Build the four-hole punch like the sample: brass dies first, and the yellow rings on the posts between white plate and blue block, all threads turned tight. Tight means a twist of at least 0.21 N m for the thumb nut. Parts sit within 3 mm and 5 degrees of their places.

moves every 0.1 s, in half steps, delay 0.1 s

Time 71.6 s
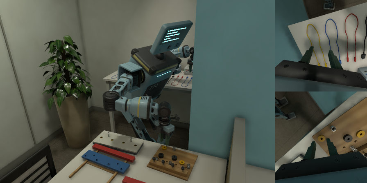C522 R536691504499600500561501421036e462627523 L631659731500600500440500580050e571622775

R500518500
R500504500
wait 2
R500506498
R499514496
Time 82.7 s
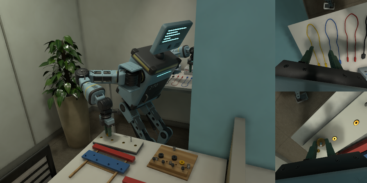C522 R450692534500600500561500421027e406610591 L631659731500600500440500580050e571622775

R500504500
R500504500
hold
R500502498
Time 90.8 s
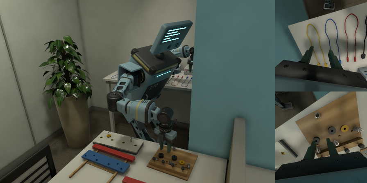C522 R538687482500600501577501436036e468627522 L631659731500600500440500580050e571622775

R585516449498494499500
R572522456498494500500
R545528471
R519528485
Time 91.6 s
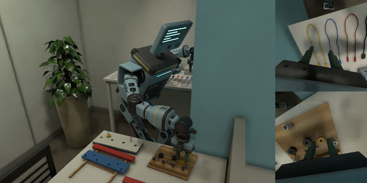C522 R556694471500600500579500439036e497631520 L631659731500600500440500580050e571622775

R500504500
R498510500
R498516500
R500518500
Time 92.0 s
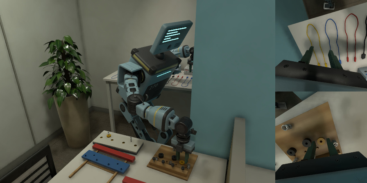C522 R556696471500600500579500439036e497632520 L631659731500600500440500580050e571622775

R500516500
R500508500
hold
R500500500500500498479
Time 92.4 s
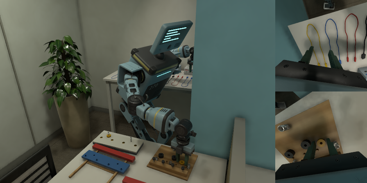C522 R556698471500600500579500439036e497633520 L631659731500600500440500580050e571622775

hold
R500500500500500500500
hold
hold
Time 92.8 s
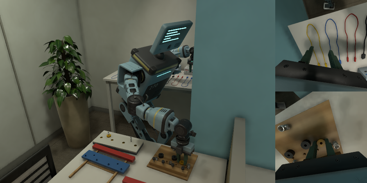C522 R556698471500600500579500439027e497633520 L631659731500600500440500580050e571622775

hold
R500476500
R495454503
R471452517
R444466534
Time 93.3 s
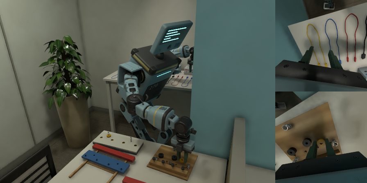C522 R556693471500600500579500439027e495631520 L631659731500600500440500580050e571622775

R424478544e396482502
R414488553e389482509
R409492558
R407494559
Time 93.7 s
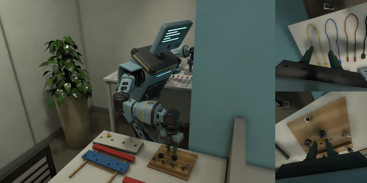C522 R541687480501600499579499439027e474627520 L631659731500600500440500580050e571622775

R408492556
R408492556
R408494556
R408492556
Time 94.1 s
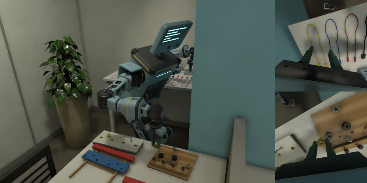C522 R521686493501600499579499439027e451625528 L631659731500600500440500580050e571622775

R408492556
R409494558
R410492556
R416492553e429478574
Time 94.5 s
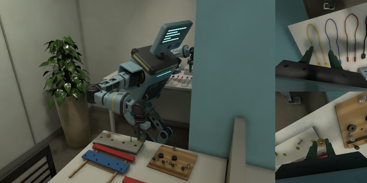C522 R501684506501600500579499439027e432620541 L631659731500600500440500580050e571622775

R434494542
R457496526
R478500513
R495500503
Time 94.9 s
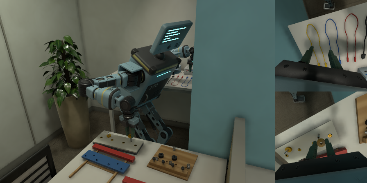C522 R486682515501600500579499439027e420616554 L631659731500600500440500580050e571622775

hold
hold
R500500500
R502502501
R505506505
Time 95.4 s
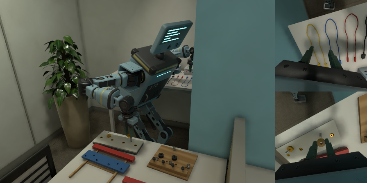C522 R485682515500600500579500439027e420615555 L631659731500600500440500580050e571622775

R506506507
R506506507
R506508507
R506510507
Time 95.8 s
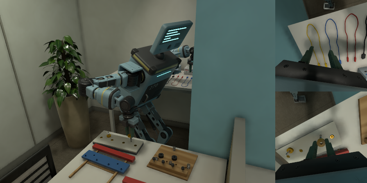C522 R486684517500600500579500439027e420615555 L631659731500600500440500580050e571622775

R503510505
R503510503
R500510502
R500510500
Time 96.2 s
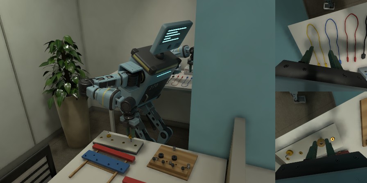C522 R487686518500600500579500439027e420615554 L631659731500600500440500580050e571622775

R500510498
R500510500
R500510500
R500510500
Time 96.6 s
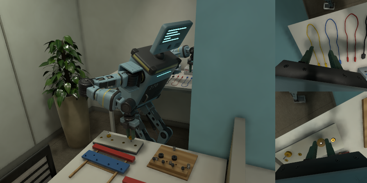C522 R487688518500600500579500439027e421616554 L631659731500600500440500580050e571622775

R500512500
R500512500
R500510500
R500510500
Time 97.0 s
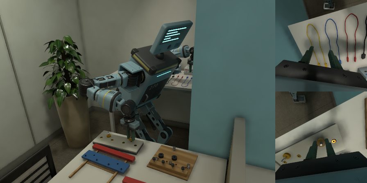C522 R487691518500600500579500439027e421616553 L631659731500600500440500580050e571622775

R500510500
R500510500
R500510500
R500510500
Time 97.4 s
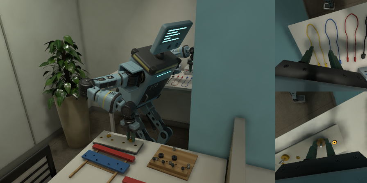C522 R487693518500600500579500439027e421616553 L631659731500600500440500580050e571622775

R500510500
hold
R500500500
hold
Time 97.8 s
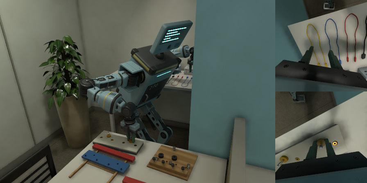C522 R487694518500600500579500439027e422616552 L631659731500600500440500580050e571622775

hold
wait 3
R500500498500500500510
hold
R500500500
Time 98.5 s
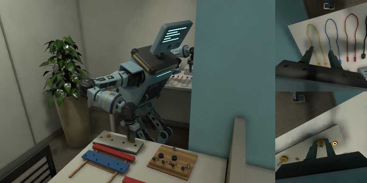C522 R487694518500600500579500439029e422616552 L631659731500600500440500580050e571622775

hold
R500494500
R500472500
R495454497500504500539
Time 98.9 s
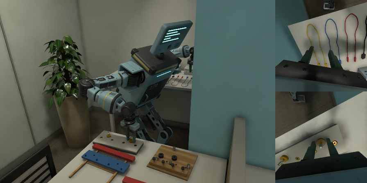C522 R487693518500600500579500439037e422616552 L631659731500600500440500580050e571622775

R484448483500518500500
R471456466500536500500
R454478445500556500500
R441500432500570500500
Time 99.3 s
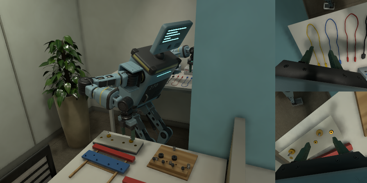C522 R483683512501600500566500425076e420614555 L631659731500600500440500580050e571622775

R436510427500576500500e501506498
R436514427500576500500e504510493
R438516426500576500500e507510488
R436518427499576502500
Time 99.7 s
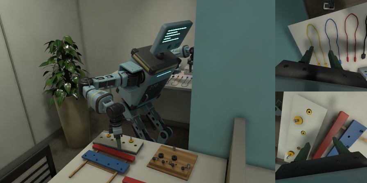C522 R468685496501600500514500401076e420615555 L631659731500600500440500580050e571622775

R438518426499576502500
R443518433500570500500
R455512449498552500500
R472508468498534500500
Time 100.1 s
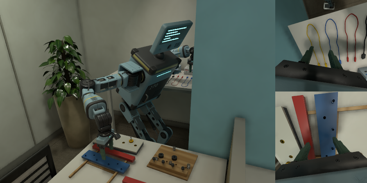C522 R457688482500600500465501406076e423616550 L631659731500600500440500580050e571622775

R488502484
R497500497
R500500500500500502500
hold
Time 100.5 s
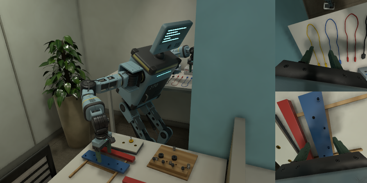C522 R453689478500600500451500413076e425617549 L631659731500600500440500580050e571622775

hold
R498514500
R498530499500498500500
R498536499
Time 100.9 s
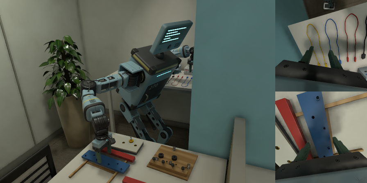C522 R453692478499600500451500413076e425617548 L631659731500600500440500580050e571622775

R498532499
R500520500
hold
hold
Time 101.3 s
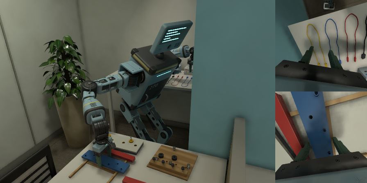C522 R452697478499600500451500413076e426618547 L631659731500600500440500580050e571622775

R500498500500500500476
hold
hold
hold
hold
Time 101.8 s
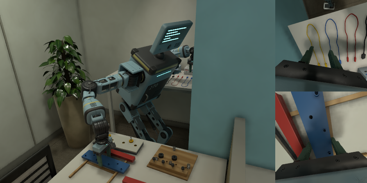C522 R452697478499600500451500413064e426618547 L631659731500600500440500580050e571622775

hold
R500478500
R501456506
R508450533498496499500
R515452562500492500500e462484550
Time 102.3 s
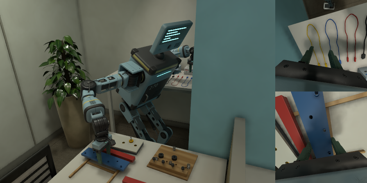C522 R453692479499600500452500412064e425617548 L631659730500600500440500580050e571622775

R519456580500490500500e461486554
R522460583500492500500e464484556
R515468566502494500500e473488543
R510478543502494500500e486492526
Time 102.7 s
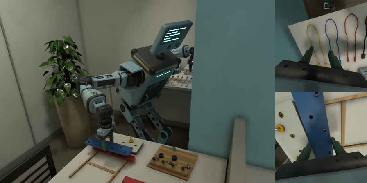C522 R457683496499600500458499409064e417613559 L631659731500600500440500580050e571622775

R505488521
hold
hold
hold
R508496517
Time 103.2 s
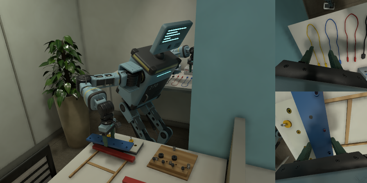C522 R457682500499600500459500409064e415612563 L631659731500600500440500580050e571622775

R517496537
R527496563
R536496582500502500500e485492534
R539498587e484494537
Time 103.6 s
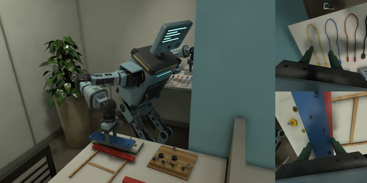C522 R461682508499600500459500409064e413611567 L631659731500600500440500580050e571622775

R535500580500500498500e489494531
R522510550
R509518522
R503512505
